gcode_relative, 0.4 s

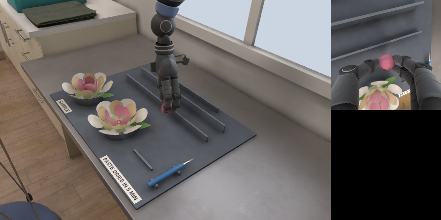R 533 -511 91, -13 -18 -98, -63 -75 22, 33, tips 0 -28 177, 15 27 178, -15 28 178. Base. Camera -132 -900 634, 69 41 -60, 53 -85 3

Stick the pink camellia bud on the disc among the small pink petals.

G91 G1 X-6.6 Y7.5 Z8.4 A0.1 B0.0 C1.5 S18.0
